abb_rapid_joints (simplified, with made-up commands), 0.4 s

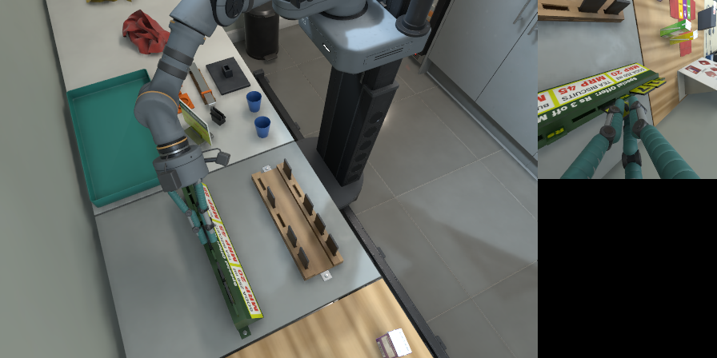R joints -4 -26 64 67 44 50 -56, 629 435 996, 0 65 -76, -50 65 56, 10. Torso joints 873. Camera 632 765 1722, -22 -48 -85, -91 42 0
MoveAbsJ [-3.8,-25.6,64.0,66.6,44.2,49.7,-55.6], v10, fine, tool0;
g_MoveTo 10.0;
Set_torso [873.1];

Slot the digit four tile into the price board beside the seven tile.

MoveAbsJ [-3.6,-25.8,65.2,66.4,45.2,48.6,-56.5], v30, fine, tool0;
g_MoveTo 0.2;
